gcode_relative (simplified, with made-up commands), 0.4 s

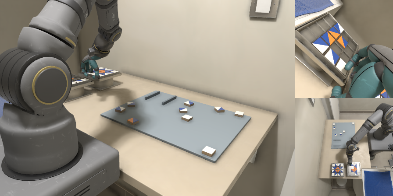R 428 313 79, 0 0 -100, 2 100 0, 22, tips 14 16 91, 14 63 92, 5 37 62. Base. Camera -130 -400 346, 74 57 -36, 62 -78 3

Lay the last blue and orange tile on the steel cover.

G91 G1 X-2.4 Y-94.2 Z-4.1 A-0.4 B0.1 C-1.4 S21.7
